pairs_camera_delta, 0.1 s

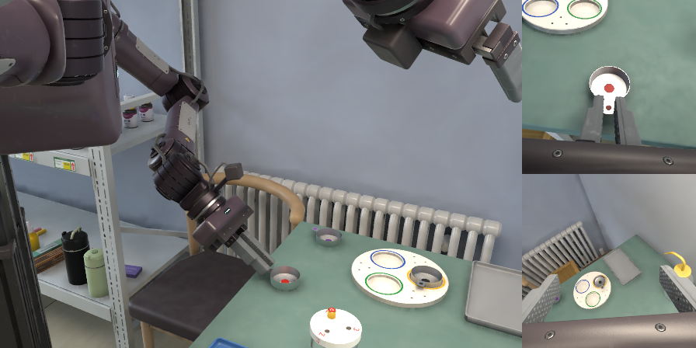R 182 -102 433, 62 31 72, 55 47 -69, 110. L 5 152 789, 71 71 -4, -40 35 -85, 11. Camera 473, 1 -92 -38

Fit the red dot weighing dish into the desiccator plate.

R: position x=+0 y=+0 z=+0 rotation rx=+0.0 ry=+0.0 rz=-0.1 | L: position x=+12 y=-20 z=-6 rotation rx=-0.4 ry=+0.0 rz=-0.1 grip=-3
